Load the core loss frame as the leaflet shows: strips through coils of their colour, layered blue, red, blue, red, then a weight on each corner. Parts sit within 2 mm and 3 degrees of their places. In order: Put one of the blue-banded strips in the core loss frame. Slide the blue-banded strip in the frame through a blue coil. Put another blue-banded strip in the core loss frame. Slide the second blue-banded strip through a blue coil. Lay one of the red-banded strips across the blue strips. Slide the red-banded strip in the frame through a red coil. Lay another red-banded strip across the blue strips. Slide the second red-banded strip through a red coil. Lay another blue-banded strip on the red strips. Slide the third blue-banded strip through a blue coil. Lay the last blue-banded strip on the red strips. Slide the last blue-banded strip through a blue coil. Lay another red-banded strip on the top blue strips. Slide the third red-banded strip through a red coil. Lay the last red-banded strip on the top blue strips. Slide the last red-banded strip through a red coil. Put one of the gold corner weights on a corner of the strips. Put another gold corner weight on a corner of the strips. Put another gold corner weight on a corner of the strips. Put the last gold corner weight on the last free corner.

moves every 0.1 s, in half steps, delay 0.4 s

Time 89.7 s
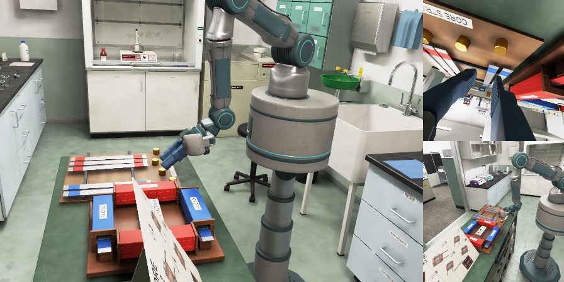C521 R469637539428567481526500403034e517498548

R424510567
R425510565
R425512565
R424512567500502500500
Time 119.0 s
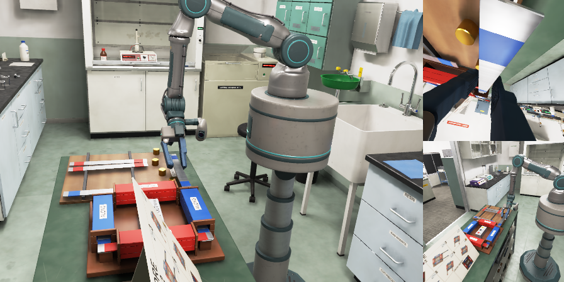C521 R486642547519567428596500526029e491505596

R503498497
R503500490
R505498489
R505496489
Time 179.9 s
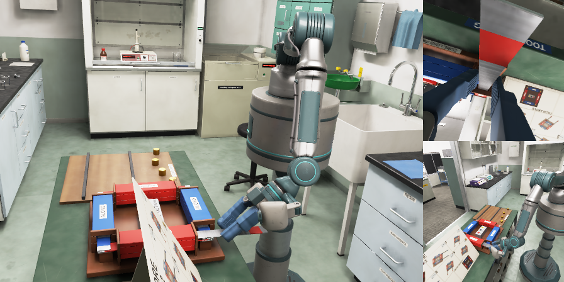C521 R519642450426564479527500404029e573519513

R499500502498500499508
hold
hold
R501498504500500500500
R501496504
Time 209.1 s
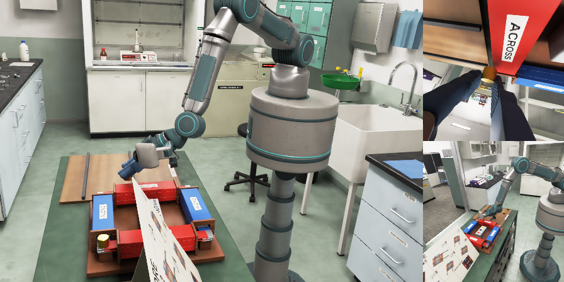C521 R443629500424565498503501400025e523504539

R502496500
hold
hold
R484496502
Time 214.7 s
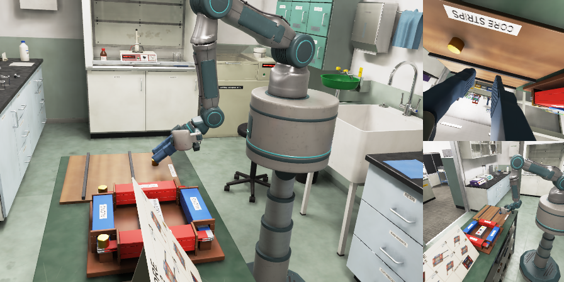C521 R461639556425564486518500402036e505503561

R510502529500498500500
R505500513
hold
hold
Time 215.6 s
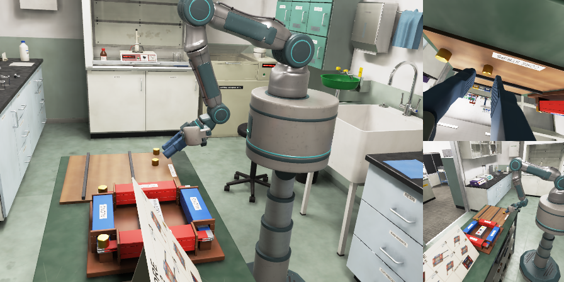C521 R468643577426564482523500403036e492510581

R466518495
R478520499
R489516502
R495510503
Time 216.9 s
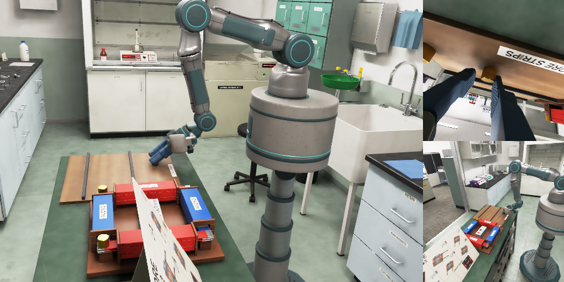C521 R455650575425564482523500403036e490515583

R502484500
R502470500
R502462500
R502462502
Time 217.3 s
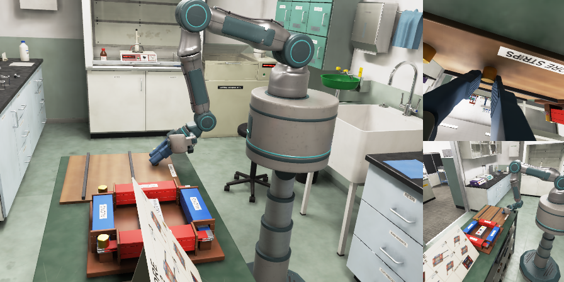C521 R455650576425564482523500403025e490515583

R502472502
R502482502
R502490500
hold
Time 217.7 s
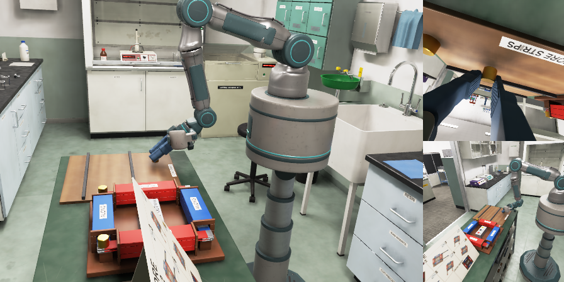C521 R455645575425564482523500403025e492510583

hold
hold
R512492482500492500500
R522486458500484500500
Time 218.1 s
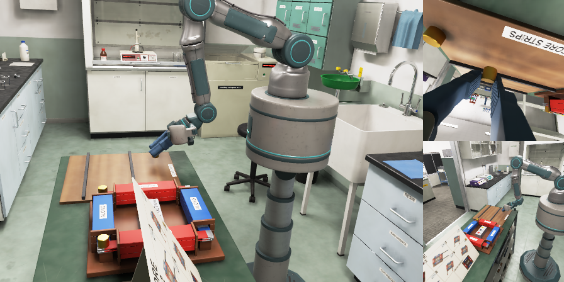C521 R455642575425564482523500403025e493506584

R533480432502474500500
R541478414500466500500
R546474406500462500500
R547474405498462499500
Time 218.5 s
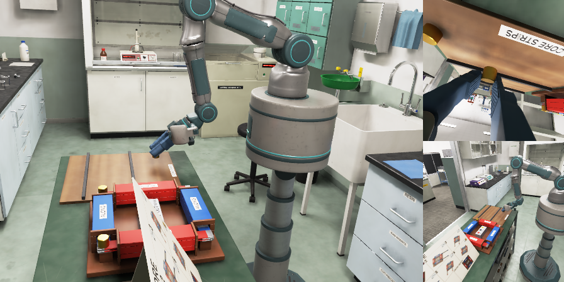C521 R457641573426564479527500404025e493506583

R548474406498460499500
R548476407500460500500
R546476407499462502500
R547474405497462500500
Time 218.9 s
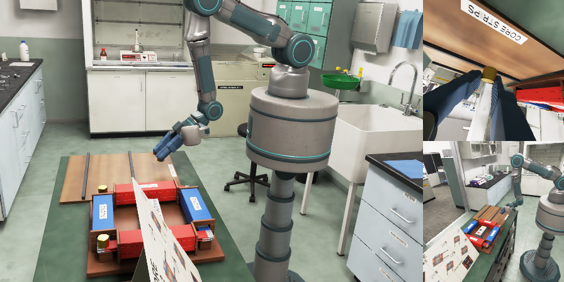C521 R464637557432564465546501411025e498502575

R548478406499460499500
R549482407499460498500
R550488407500460500500
R548492407500462500500
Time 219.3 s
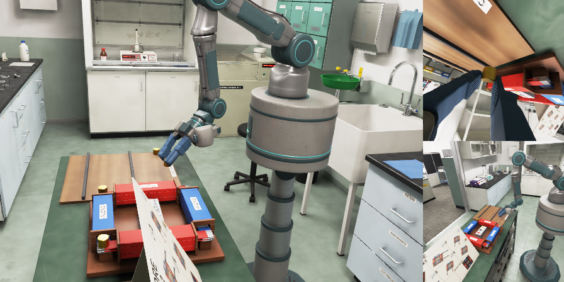C521 R474632534446564446571501430025e504497567

R550496408500462500500
R548496409499460498500
R549496409499460498500
R549496409500462500500
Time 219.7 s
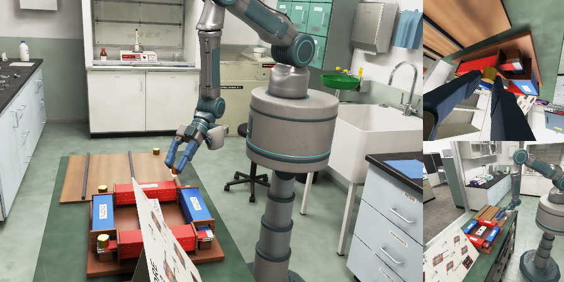C521 R484629513463564433588501453025e511493560

R549498409500462500500
R550496410500462500500
R548496411500462500500
R547496412498462500500
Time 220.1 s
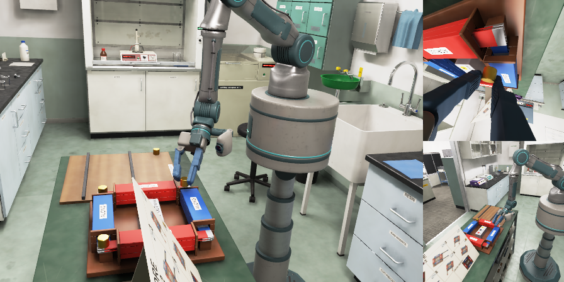C521 R494629493484564425598500479025e516494553

R543496424498466500500
R535496435500472500500
R524496457500480500500
R515496477500488500500
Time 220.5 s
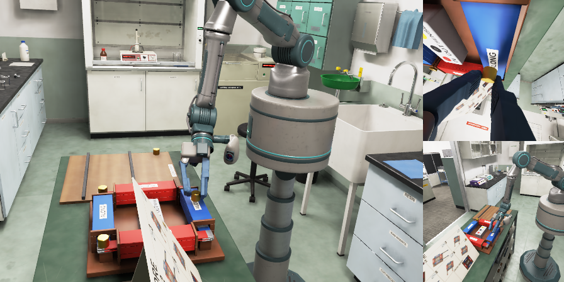C521 R504629473505565424600500507025e521496545

hold
hold
hold
R507498483
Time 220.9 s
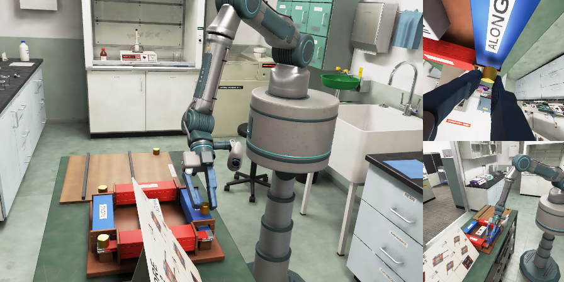C521 R511630461519565426597500525025e524501540

R514498464
R518500453
R518502455
R512512468
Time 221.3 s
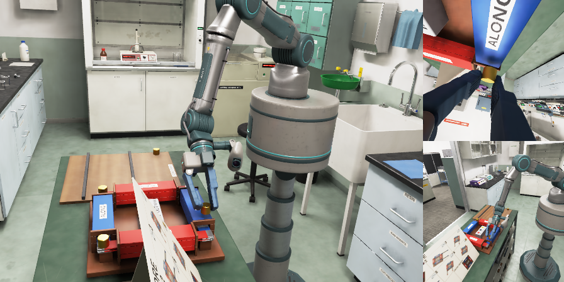C521 R511629460520564426596500526025e525501539

R509520482
R504524493
R502522499
R502514500
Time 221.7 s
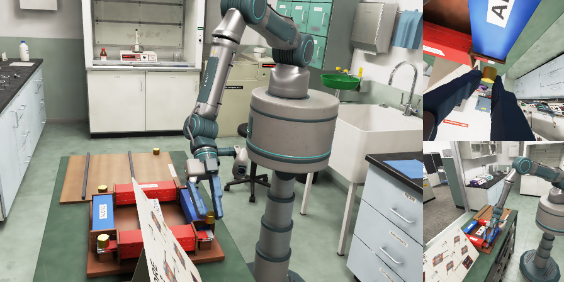C521 R514631450520565426596500526025e528504535

R503510503
hold
hold
R501498502500500500510
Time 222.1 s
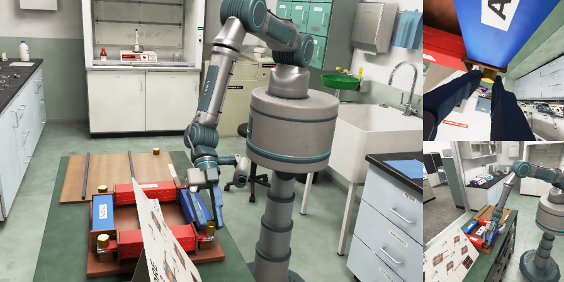C521 R515636448520564426596500526025e528509532

R501498502500500500505
hold
hold
hold
R503492503
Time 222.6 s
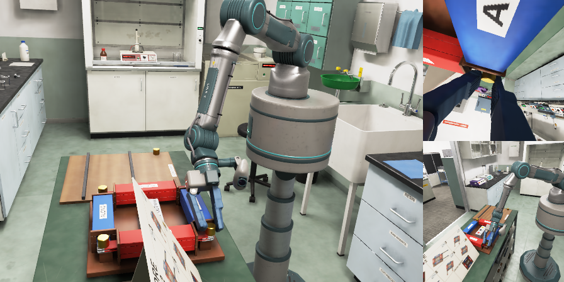C521 R515637448520564426596500526025e528511532

R505486505
R504482507
R500482508
R495488503
R492496500
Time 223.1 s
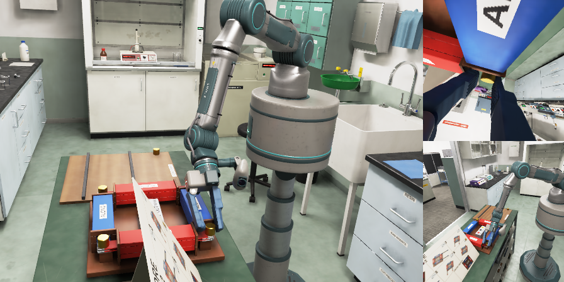C521 R515637448520564426596500526030e528511532

R492498498
R494498500
hold
hold
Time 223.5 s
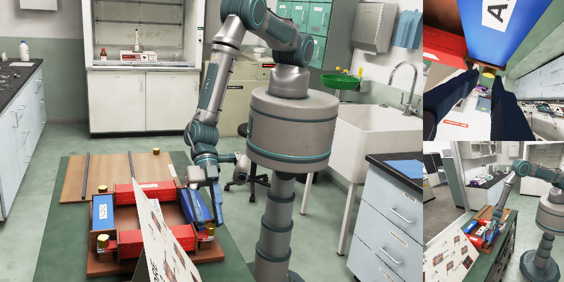C521 R515634449520564426597500526030e528508533

R504496501
hold
hold
hold
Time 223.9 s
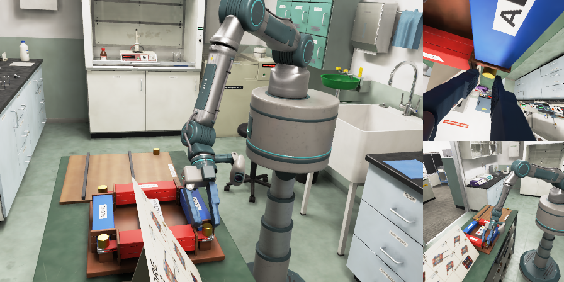C521 R513634449520564426596500526030e527509534

R505486503
R506474508
R505470522
R501472537
R498478545
R496484545
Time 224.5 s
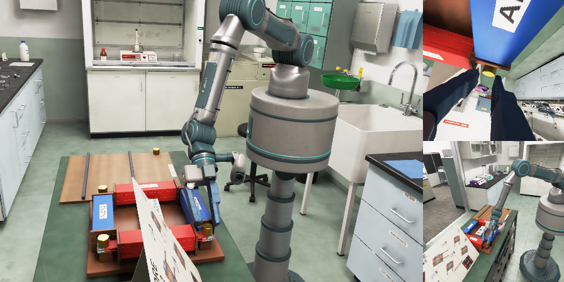C521 R513633449520564426597500526030e528508534

R499490535
R502492521
R503494511
hold
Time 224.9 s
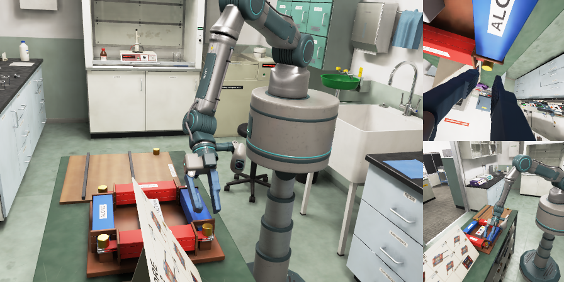C521 R513628456520564426597500526030e527502537

hold
hold
R489498520499508502507
R471500540499516502500
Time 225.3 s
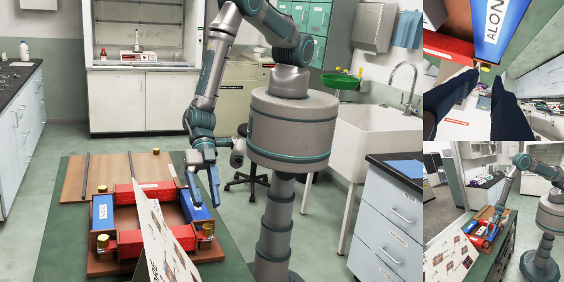C521 R512627460520564426597500526030e526499540

R455500562500522500500
R444502579500528500500
R441504589500532500500
R445504590500534500500
R447502591500534500500
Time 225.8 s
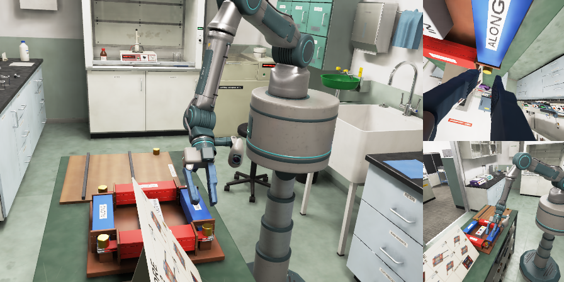C521 R510627463517565425597501522030e524498541

R447504593500534500500
R450504595500534500500
R452504596500534502500
R454504597500534502500
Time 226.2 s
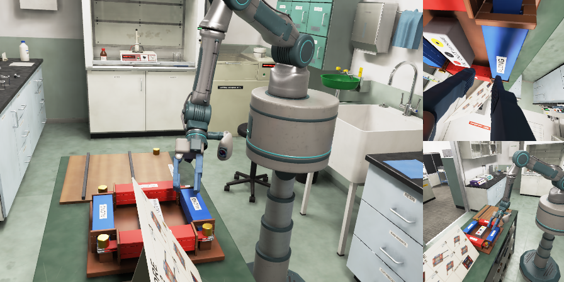C521 R497628482499564423600500498037e518495550

R456506597500534500500
R459508600500536500500
R463510602500536500500
R465510603501536502500
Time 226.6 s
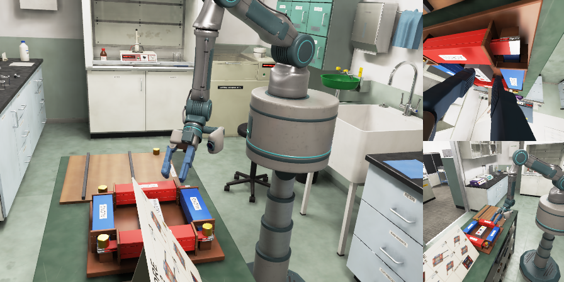C521 R486630502480564426597500474037e511494559

R467512604501536502500
R472512604500536500500
R473514603500536500500
R476514605501536501500
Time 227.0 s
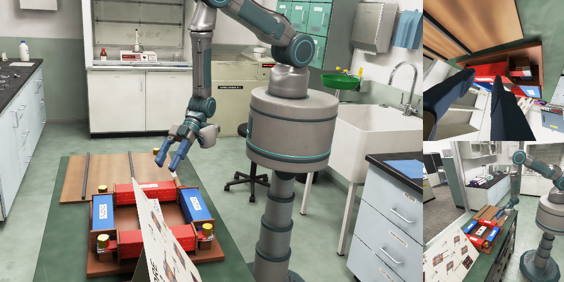C521 R477631521464564432588500453037e504495568

R481514606501536501500
R486512607500536500500
R487512609500536500500
R488514609500536500500
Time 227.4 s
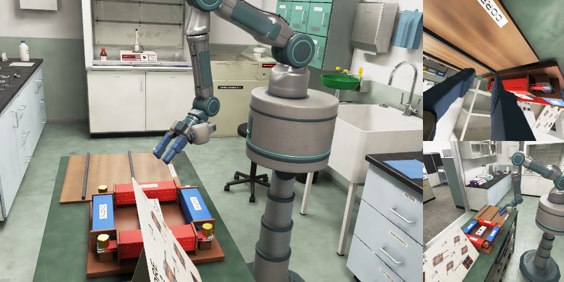C521 R470635546446564445571500429037e498499578

R492514608499536502500
R496512604501536503500
R500512601502534501500
R503510589500530500500
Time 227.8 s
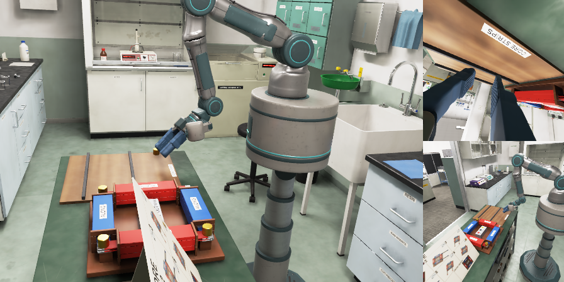C521 R466638569434564461550500414037e492503590

R504508576500524500500
R504506552502516500500
R503502531502510500500
R502500512500506500500
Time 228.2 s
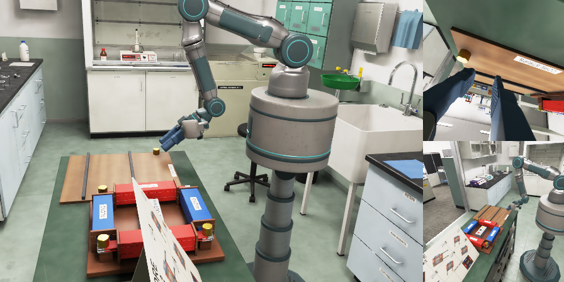C521 R465641588427564477530500405037e488508602

hold
hold
hold
hold
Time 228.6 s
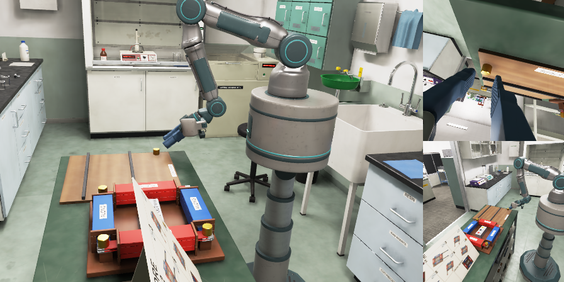C521 R465643603424564489515500401037e487511609

hold
R502498498
hold
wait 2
R482500498
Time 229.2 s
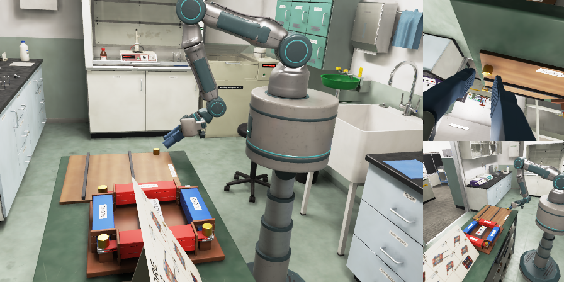C521 R465643603424564490513500401037e487511609

R464506496
R454510497
R458514497
R468518498
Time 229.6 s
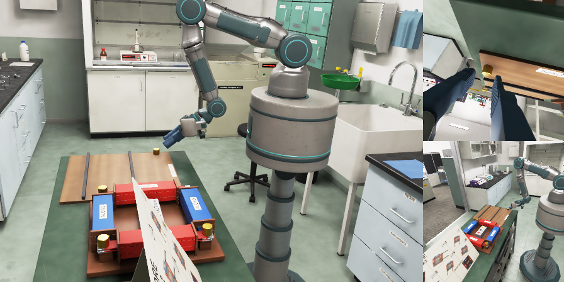C521 R465643603424564490513500401037e487511609

R480520500
R490518503
R496512504
R500506502
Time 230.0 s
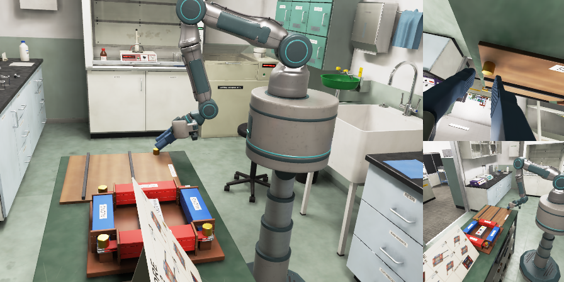C521 R456645602424564490513500401037e487511608

hold
hold
hold
R502496502500500500463
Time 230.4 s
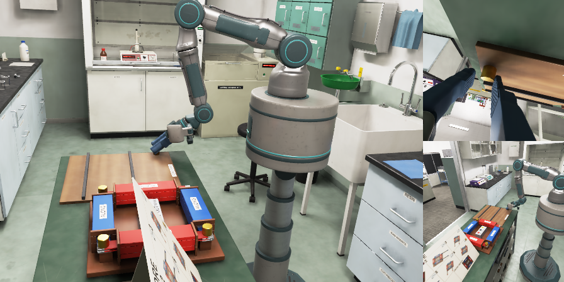C521 R453650602424564490513500401037e486515608

hold
hold
R502498500
hold
hold
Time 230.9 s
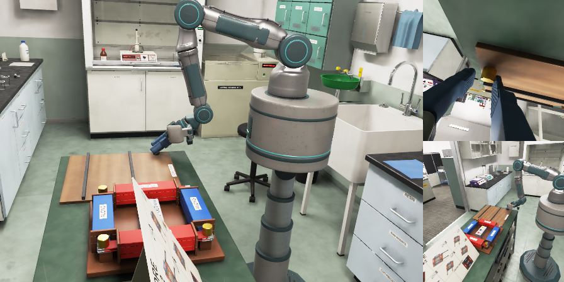C521 R452650603424564490513500401037e486515608

R502490500
R502478500
R502466500
R502462500
R502468500
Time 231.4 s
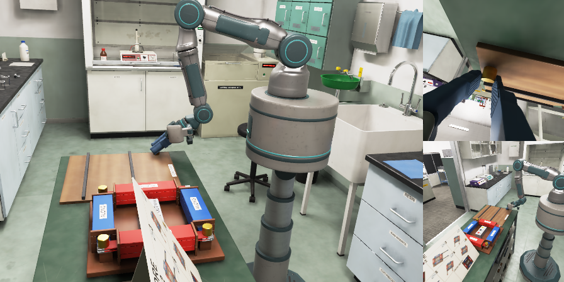C521 R452650603424564490513500401025e486515608

R502476500
R502486500
hold
hold
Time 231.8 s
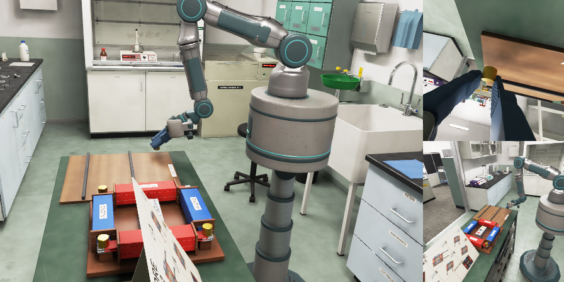C521 R452644603424564490513500401025e488509608

hold
R514494482
R525490457502502502500
R538488432502504502500
R545488415500504500500
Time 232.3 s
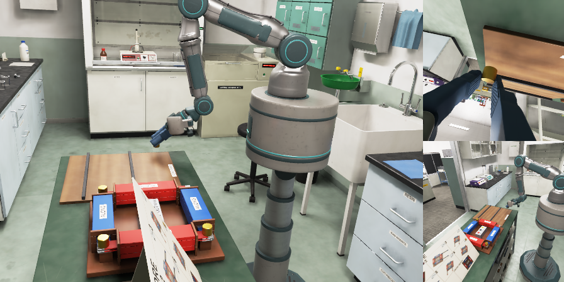C521 R452642602424564490513500401025e489506608

R548486407500504500500
R549486407500506500500
R549486407500506500500
R549484408500506500500
